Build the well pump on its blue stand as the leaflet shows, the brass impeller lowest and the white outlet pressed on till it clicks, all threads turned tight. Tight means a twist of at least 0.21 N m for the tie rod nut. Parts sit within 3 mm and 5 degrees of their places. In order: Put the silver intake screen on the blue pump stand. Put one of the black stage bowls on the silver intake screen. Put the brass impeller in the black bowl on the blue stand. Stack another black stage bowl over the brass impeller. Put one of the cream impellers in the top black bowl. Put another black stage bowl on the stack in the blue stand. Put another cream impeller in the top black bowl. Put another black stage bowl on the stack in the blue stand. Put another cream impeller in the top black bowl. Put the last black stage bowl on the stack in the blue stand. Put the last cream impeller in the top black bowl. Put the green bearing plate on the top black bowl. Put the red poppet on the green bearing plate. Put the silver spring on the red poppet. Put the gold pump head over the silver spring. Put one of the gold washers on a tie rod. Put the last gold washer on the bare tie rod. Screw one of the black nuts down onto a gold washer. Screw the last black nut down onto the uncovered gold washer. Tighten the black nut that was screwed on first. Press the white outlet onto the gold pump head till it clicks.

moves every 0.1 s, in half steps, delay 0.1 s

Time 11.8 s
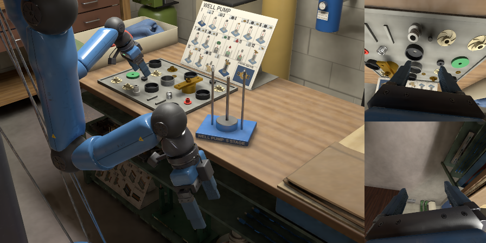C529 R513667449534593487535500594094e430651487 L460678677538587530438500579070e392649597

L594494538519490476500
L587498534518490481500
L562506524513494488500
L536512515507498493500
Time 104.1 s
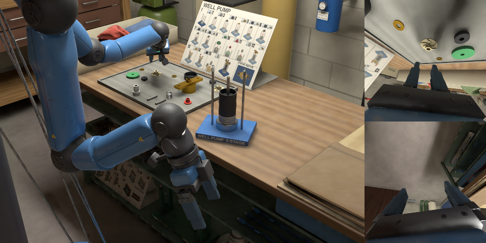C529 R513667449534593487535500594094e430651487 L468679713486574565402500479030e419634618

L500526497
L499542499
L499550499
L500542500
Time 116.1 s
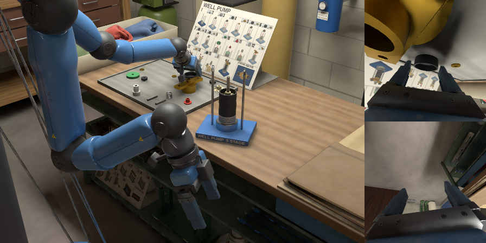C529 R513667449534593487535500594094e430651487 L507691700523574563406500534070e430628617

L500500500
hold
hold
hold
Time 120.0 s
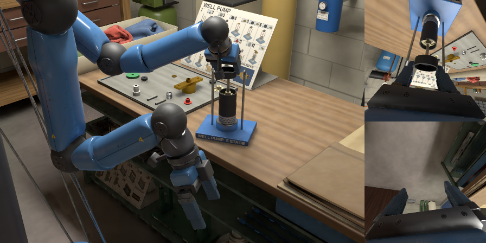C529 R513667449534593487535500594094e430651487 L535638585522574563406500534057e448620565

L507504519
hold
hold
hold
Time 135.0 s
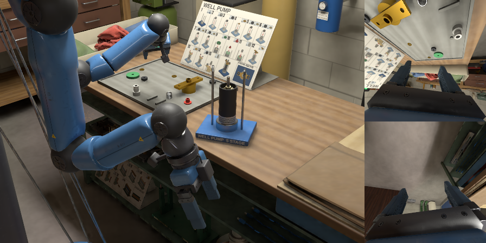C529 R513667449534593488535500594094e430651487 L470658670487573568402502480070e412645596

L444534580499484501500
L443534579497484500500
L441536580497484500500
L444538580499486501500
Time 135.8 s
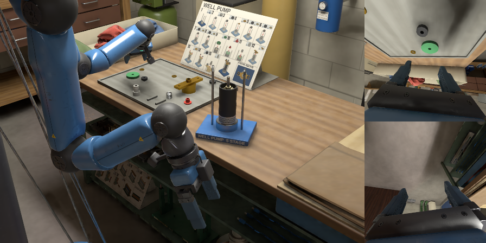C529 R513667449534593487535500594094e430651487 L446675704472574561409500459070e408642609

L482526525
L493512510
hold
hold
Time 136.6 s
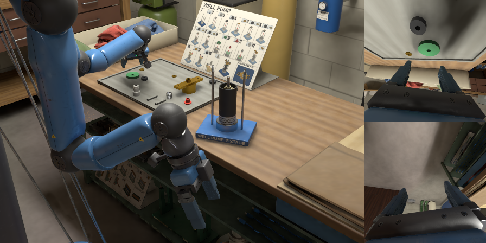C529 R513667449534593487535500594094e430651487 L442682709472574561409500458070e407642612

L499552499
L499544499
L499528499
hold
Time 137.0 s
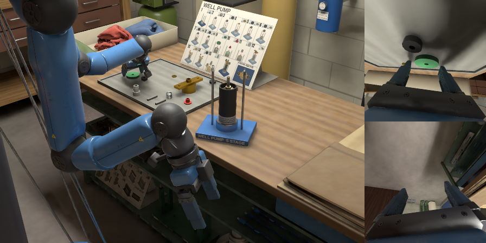C529 R513667449534593487535500594094e430651487 L442692708472574561409500458070e407642612

hold
L500500500500500500479
hold
hold
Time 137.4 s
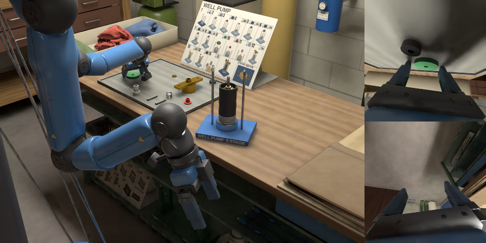C529 R513667449534593487535500594094e430651487 L442693708472574561409500458070e407642612

hold
hold
hold
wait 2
L500484500
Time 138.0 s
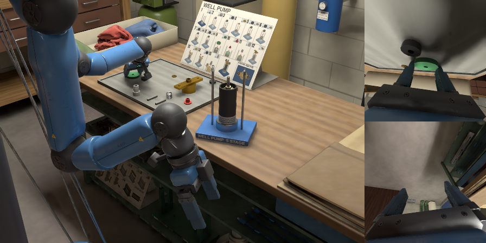C529 R513667449534593487535500594094e430651487 L442693708472574561409500458053e407642612

L500468497
L506458486
L514454471500504500500
L527456447501508499500
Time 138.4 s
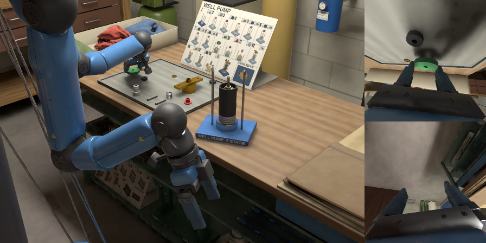C529 R513667449534593487535500594094e430651487 L443686706472574561409500459053e407642611

L539460425501512499500
L545464411503514500500
L547468407503516500500
L548470405501516501500
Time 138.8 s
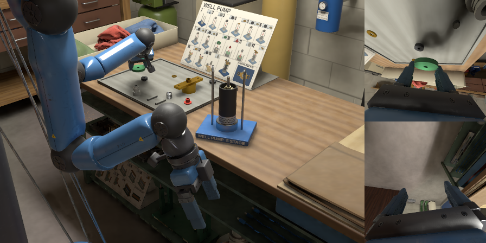C529 R513667449534593487535500594094e430651487 L452677689479573565405501468053e404646602

L548470405500516500500
L548470405501518499500
L547470407501518499500
L547468407501518499500
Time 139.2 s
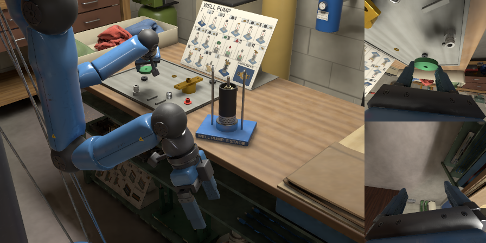C529 R513667449534593487535500594094e430651487 L462670668488573568402502481053e402648593

L549468407501518499500
L551470405501518499500
L551470405501518499500
L552470407501518499500
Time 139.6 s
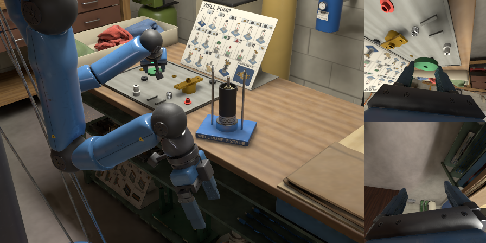C529 R513667449534593487535500594094e430651487 L473663648498572570400503494053e401649587

L551470408501518499500
L549470407501518499500
L551470405501518499500
L551470405501518499500
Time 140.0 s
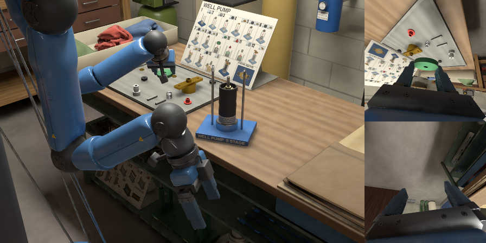C529 R513667449534593487535500594094e430651487 L484657627509571570400504508053e405648583

L551470405501518499500
L548472405501518499500
L548470405500518500500
L554470408499516499500
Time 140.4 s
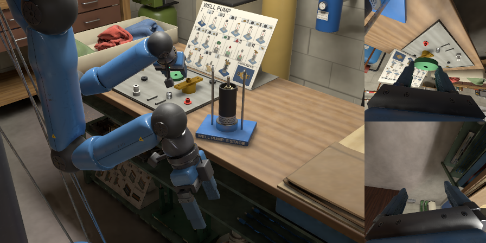C529 R513667449534593487535500594094e430651487 L496650604520570569403505523053e414645575

L558470413499514499500
L566470418499514501500
L576470426497512503500
L587474440496508504500
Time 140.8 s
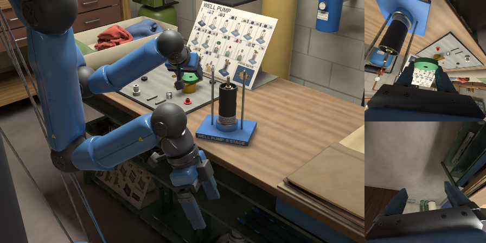C529 R512667449534593487535500594094e430651487 L510643585526571566405504532053e427638567

L593476459496504507500
L593480479496502507500
L585486500496502504500
L561500527497500503500
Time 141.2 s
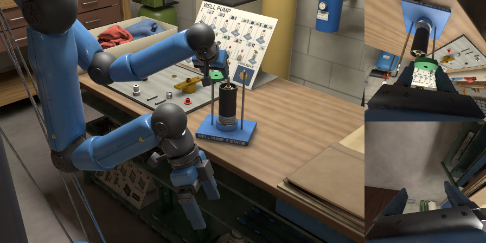C529 R513667449534593487535500594094e430651487 L528639579523573564406500534053e441627563

L537508548
L520512547
L513508537
L505504520
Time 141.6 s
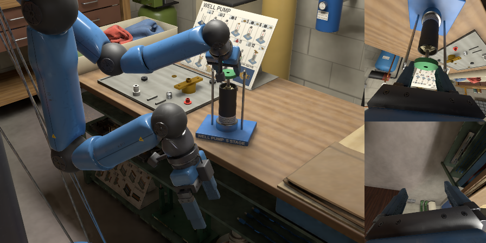C529 R513667449534593487535500594094e430651487 L536641589523574563406500534053e448621567

L501500507
hold
hold
L500502500
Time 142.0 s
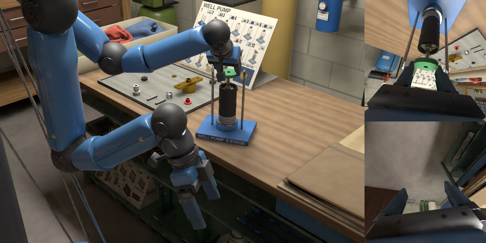C529 R513667449534593487535500594094e430651487 L536641589523574563406500534053e448621568

L500506500
L500514500
L499522499
L499530499
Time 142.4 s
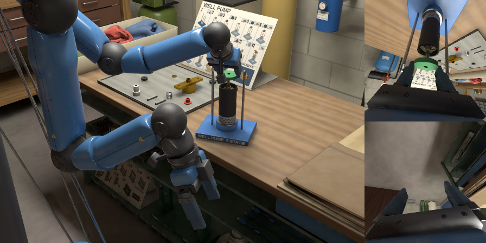C529 R513667449534593487535500594094e430651487 L536643589523574563406500534053e448621568

L501538501
L501530501
L500520500499500501510
hold
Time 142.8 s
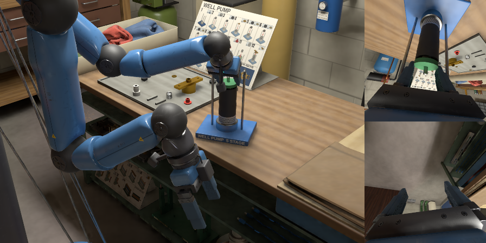C529 R513667449534593487535500594094e430651487 L536650589522574563406500534053e446622568

L500502500
hold
hold
hold
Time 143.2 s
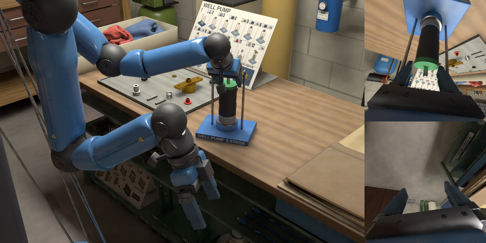C529 R513667449534593487535500594094e430651487 L536651589522574563406499534063e446622568

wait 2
L495488491
L492476480
L488460467
L484446460501500499467
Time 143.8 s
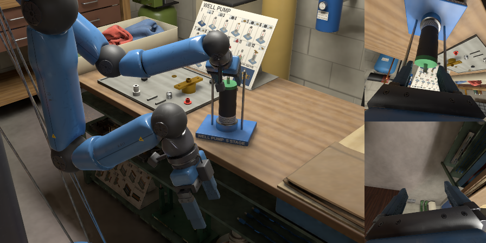C529 R513667449534593487535500594094e430651487 L535648586522574563406499534063e446622567

L484442468
L483444491
L482440528500500500500
L480440557
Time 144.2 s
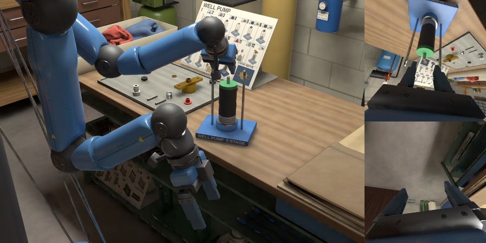C529 R513667449534593488535500594094e430651487 L532635582523574563406500534036e446621564

L475464576499500499500
L472492584499498499500
L469522587499496501500
L468544585499494501500
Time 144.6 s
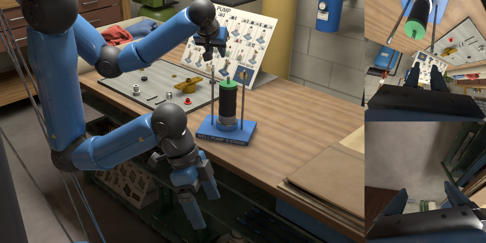C529 R513667449534593487535500594094e430651487 L526629599523575563406501533030e445625571

L467558581499492501500
L465562577497494503500
L465566574497494503500
L467570570499492501500
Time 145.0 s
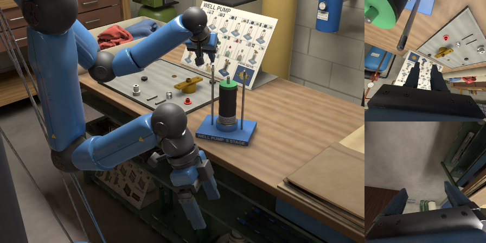C529 R513667449534593488535500594094e430651487 L519642616519576562404500529030e437632580

L466574566500492500500
L464578561
L464582556503496500500
L466582551504496499500
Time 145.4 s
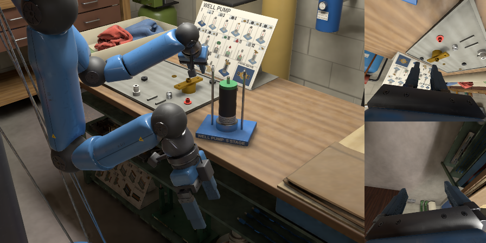C529 R513667449534593487535500594094e430651487 L510661632515576563403500524030e425640586

L468578547504496499500
L469572543
L478552532501500499500
L487532521501500499500
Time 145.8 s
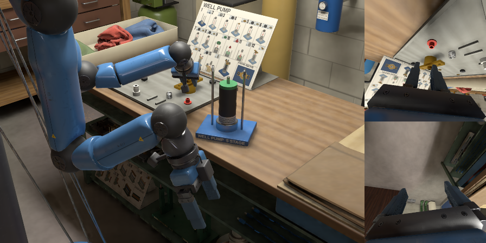C529 R513667449534593487535500594094e430651487 L504676641514575565402500522030e419643588

L493514510
L497504503
hold
hold
hold
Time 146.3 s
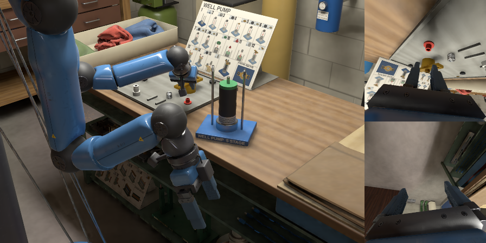C529 R513667449534593487535500594094e430651487 L503679643515574565402500522030e417644588

L500510500
L500526500
L497542500
L497552500
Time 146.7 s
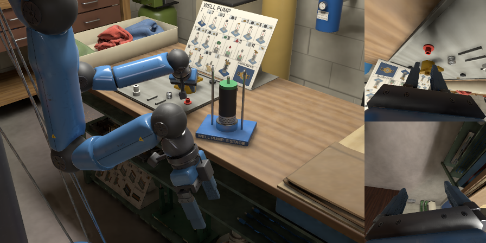C529 R513667449534593487535500594094e430651487 L503682643515574565402500522030e416644588

L499544499
L500528500
L500514500
hold
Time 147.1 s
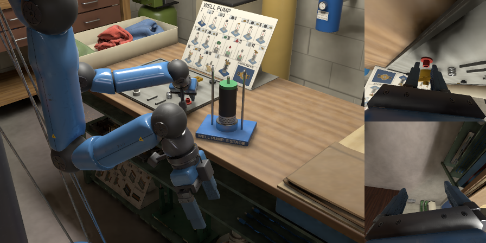C529 R513667449534593487535500594094e430651487 L503691643515574565402500522030e416644588

hold
L500498500500500500482
hold
hold
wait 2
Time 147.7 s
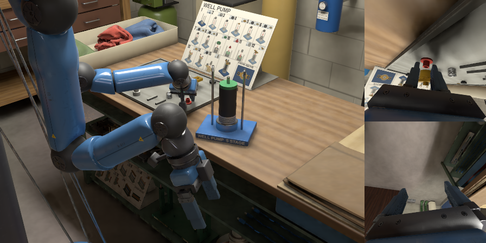C529 R513667449534593487535500594094e430651487 L503691643515574565402500522023e416644588

hold
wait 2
L500484500
L500464497
L505438490
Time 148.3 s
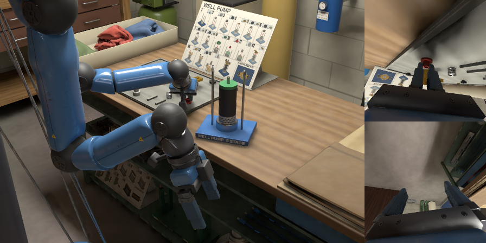C529 R513667449534593487535500594094e430651487 L503690643515574565402500522015e416644588

L509416480500502500500
L515404466499506499500
L521406453499508499500
L524408444499508499500
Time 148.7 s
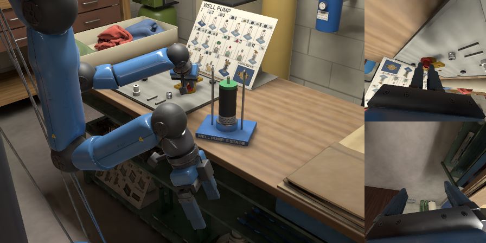C529 R513667449534593487535500594094e430651487 L505673638517575564403501524015e417643587

L526408443499508499500
L529410443499508499500
L530412441499508499500
L532416437499506499500
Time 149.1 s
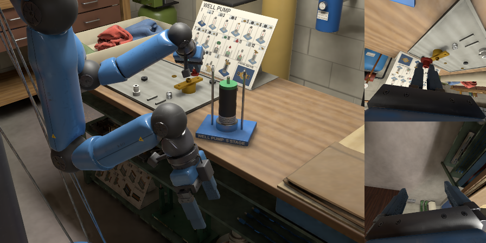C529 R513667449534593487535500594094e430651487 L511650624523575562405503531015e427639583

L533420433500506500500
L539428428
L542436422503504500500
L543448415
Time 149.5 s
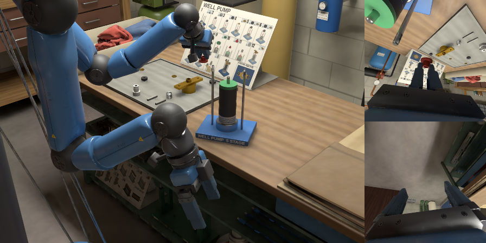C529 R512667449534593487535500594094e430651487 L518635611525575561406503535015e436633578

L545466411
L542494408501500501500
L538522412503498503500
L530540430500498503500
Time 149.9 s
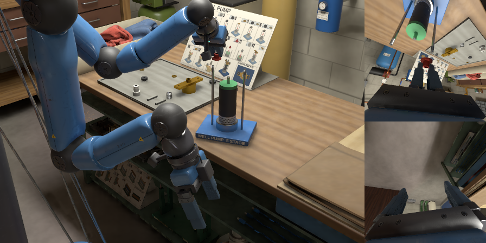C529 R513667449534593487535500594094e430651487 L529629589524574563406501535015e446622566

L522546457499498501500
L518538499
L519524532
L516514543
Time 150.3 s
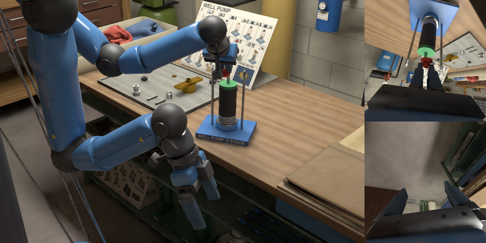C529 R513667449534593488535500594094e430651487 L533637582522574563406500534015e447620564

L513508537
L507504519
hold
hold
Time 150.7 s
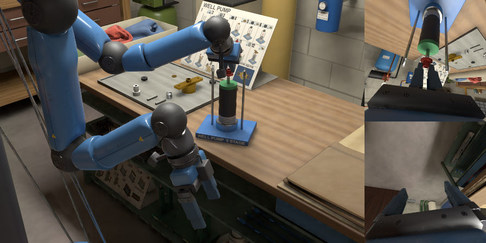C529 R513667449534593487535500594094e430651487 L536639590523574563406500534015e448620568

L500498500
hold
hold
L499500501
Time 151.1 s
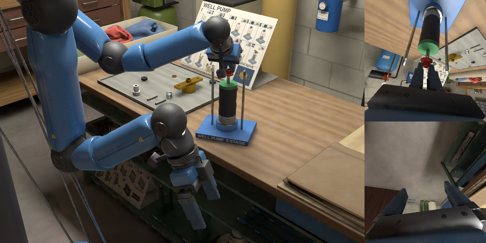C529 R513667449534593487535500594094e430651487 L536639589523574563406500534015e448620568

hold
hold
L500498500
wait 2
L500504500
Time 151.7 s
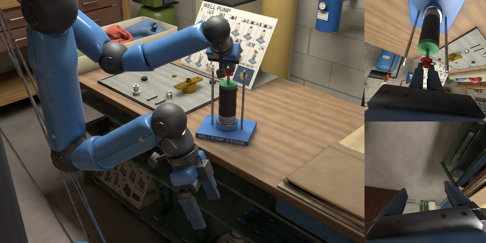C529 R513667449534593487535500594094e430651487 L536639590523574563406500534015e448620568

L500510500
L500520500
L500526500
L500530500
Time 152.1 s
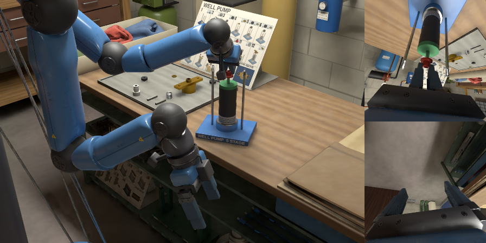C529 R513667449534593487535500594094e430651487 L536641590523574563406500534015e448621568

L500526500500500500510
L499516501500500500509
hold
hold
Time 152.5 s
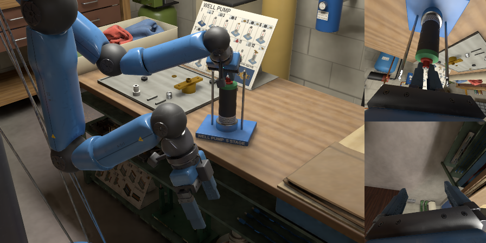C529 R512667449534593487535500594094e430651487 L536647590523574563406500534015e447622568

hold
hold
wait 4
L500500497
hold
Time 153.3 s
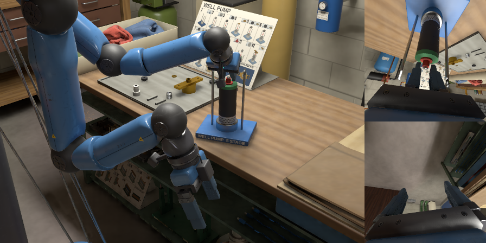C529 R513667449534593487535500594094e430651487 L536647590523574563406500534024e447622568

hold
hold
L497488491
L492474480
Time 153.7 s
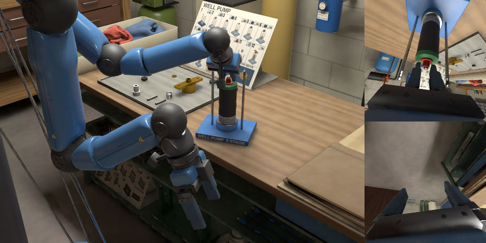C529 R513667449534593487535500594094e430651487 L536646589523574563406500534024e447622568

L487460468
L478452463500502500514
L458456476500504497500
L436468500503508494500
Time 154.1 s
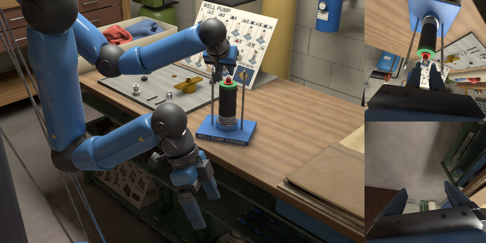C529 R513667449534593487535500594094e430651487 L531636582525574563406501535030e445623564

L417480523503510494500
L408490540502510493500
L412506558502506493500
L423522573
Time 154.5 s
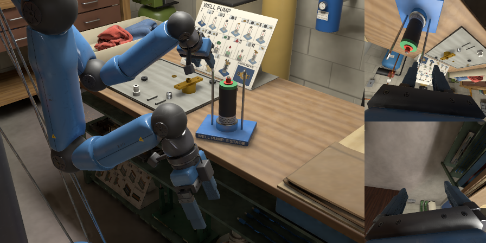C529 R512667449534593488535500594094e430651487 L512634590533572561410506542038e429637570

L440536582501498501500
L454548588500496503500
L465554591500494503500
L469558590498494504500
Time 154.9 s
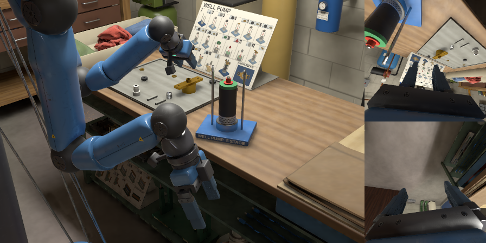C529 R513667449534593488535500594094e430651487 L501644609531572562409505540038e416644578

L471558588498494504500
L471558585500492503500
L471558585500492503500
L469560587501494504500
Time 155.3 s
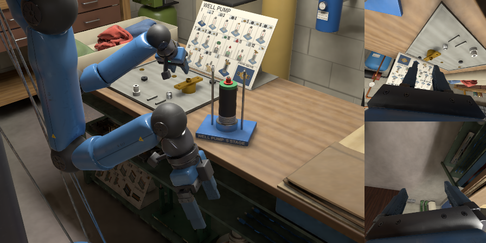C529 R513667449534593487535500594094e430651487 L496655625526573563407503536038e410647583

L468560585500494503500
L469560584500494503500
L471560577500496503500
L471558568500496503500
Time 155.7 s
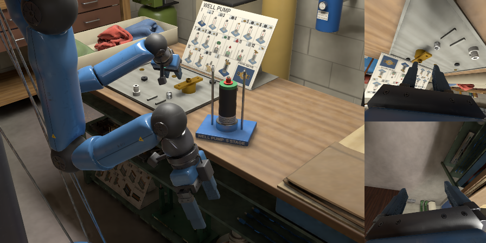C529 R513667449534593487535500594094e430651487 L489669644521574564405500532038e403648587

L476546547
L484530526
L493514510
hold
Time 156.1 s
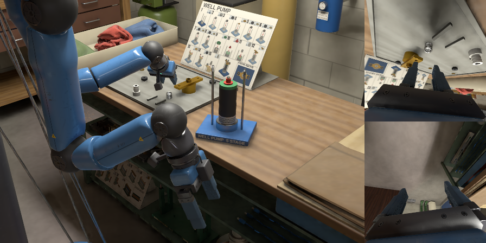C529 R513667449534593487535500594094e430651487 L485678654520574564405500530038e400649588

hold
L500512500
L500526500
L500542500
